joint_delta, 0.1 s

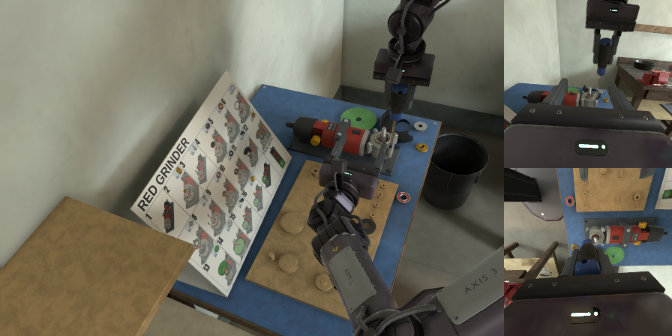R joints 119 40 -128 127 -65 7 -103, 371 -176 221, -1 -5 -100, 100 6 -1, 33. L joints 48 44 -94 94 4 40 -132, 412 -53 192, 0 -100 1, -100 0 0, 75. Torso joints 849. Base. Camera 268 607 898, 36 -55 -75, -90 -43 -12

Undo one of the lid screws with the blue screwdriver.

R513497480508523489210468 L500500500500500500500500
